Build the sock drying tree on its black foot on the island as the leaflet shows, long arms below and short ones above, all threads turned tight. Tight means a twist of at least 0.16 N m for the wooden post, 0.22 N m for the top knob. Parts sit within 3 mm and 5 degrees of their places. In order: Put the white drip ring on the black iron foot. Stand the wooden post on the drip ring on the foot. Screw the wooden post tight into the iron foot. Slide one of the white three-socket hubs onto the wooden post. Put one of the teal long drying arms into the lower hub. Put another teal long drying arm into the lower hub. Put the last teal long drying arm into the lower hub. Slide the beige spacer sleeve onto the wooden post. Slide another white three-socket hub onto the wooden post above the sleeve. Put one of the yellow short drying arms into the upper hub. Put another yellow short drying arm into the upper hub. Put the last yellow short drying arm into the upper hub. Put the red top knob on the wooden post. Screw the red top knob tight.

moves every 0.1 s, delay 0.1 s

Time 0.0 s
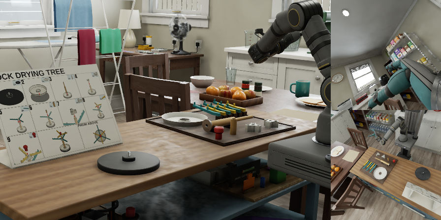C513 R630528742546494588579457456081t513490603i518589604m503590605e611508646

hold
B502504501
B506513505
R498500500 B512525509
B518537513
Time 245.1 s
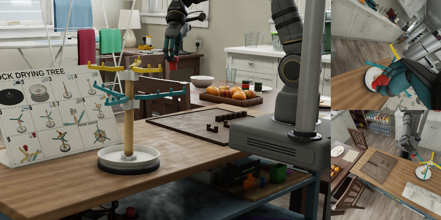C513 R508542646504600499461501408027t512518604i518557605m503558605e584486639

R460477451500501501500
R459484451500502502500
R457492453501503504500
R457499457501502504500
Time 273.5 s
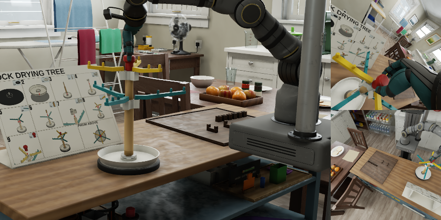C513 R477540614500600500486500599031t512517605i518560606m503560606e559504606

R500499501499466500500t500494500i500506500m500506500
R501499501499453500500t500493500i500510500m500508500
R502499501499445500500t501496500i500507500
R501499500500442500500
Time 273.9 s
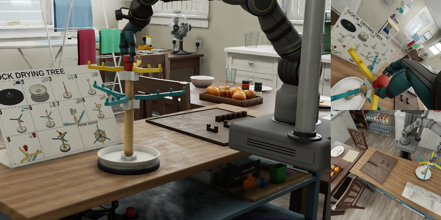C513 R477540614501600500450501587042t512511605i518566606m503566606e569495609

R501499500500441501500
R501499501499441501500
R501499502499442501500m501500500
R500498503499442501500
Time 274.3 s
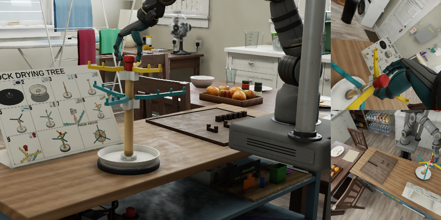C513 R477541613501600500404501528047t513510605i518570606m503569606e580487619

R500498502499442501500i500499500
R500498502499442501500
R500499502499441500500
R500499502498443500500
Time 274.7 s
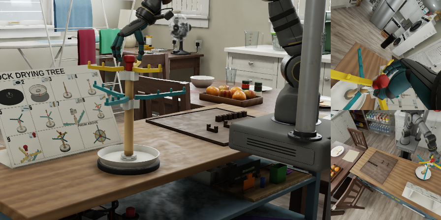C513 R478540613501600501410501456047t513510605i518569606m504569606e578488627

R500499502498453500500
R501499502498467500500
R501499502499482500500
hold
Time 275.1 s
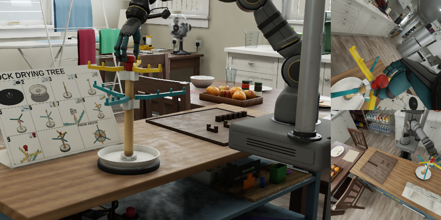C513 R477540614500600500453500412047t513510605i518569606m504569606e566495634

hold
hold
R501499501t500505500i500495500m500494500
hold
R501499501500501500500t500505500i500495500m500494500
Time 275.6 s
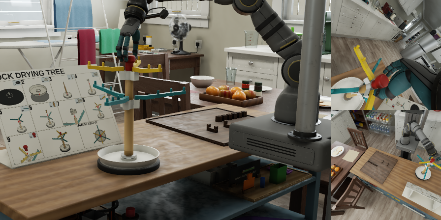C513 R478540614500600500458500409045t513511605i518568606m504568606e564497635

Rt500504500i500494500m500494500
Rt500504500i500494500m500494500
R501499501500501500500t500504500i500494500m500494500
R501499501499507500500t499500500i500493500m500494500
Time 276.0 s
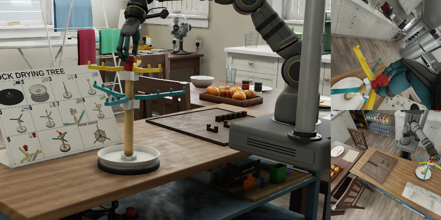C513 R478540614500600500457500410032t513516605i518560606m504560606e564497634

R501499501500515500500t500503499i500497499m500498499
R501500501500529500500t501509498i499495498m500498498
R500500501500541500500t502514497i499494498m500497498
R500499501500549500500i499493498m500496498
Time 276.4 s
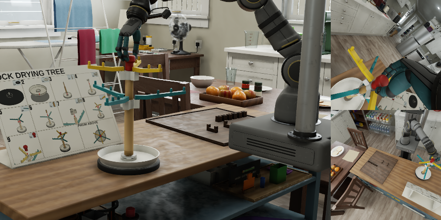C513 R478540613500600500441500419029t512516604i518558605m504558606e569493633

R500499501500551500500t502513498i500492498m500495499
R500499501500551500500
R500499501500550501500
R500499501501550501500
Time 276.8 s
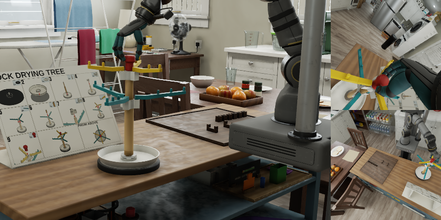C513 R477540614501600500404501471028t512517604i518558605m504558606e579487626

R500499501501550500500
R500499501501551500500
R500499501501551500500
R500499501501552500500e477515473
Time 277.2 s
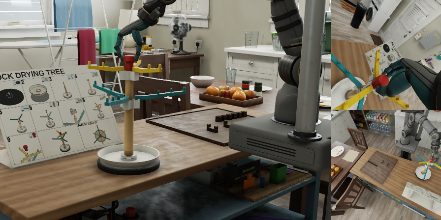C513 R477540614501600499406501534028t512518604i518558605m504559606e580487619

R500499501501552500500
R500499500501552500500
R501500501501549500500t503512498m500494498
R501500500501540500500
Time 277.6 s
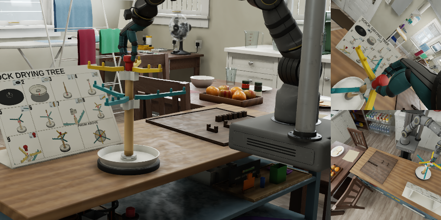C513 R477540614500600499448501585028t512518604i518558605m504558606e570494610

R501500500501528500500
R501500500500516499500
hold
hold
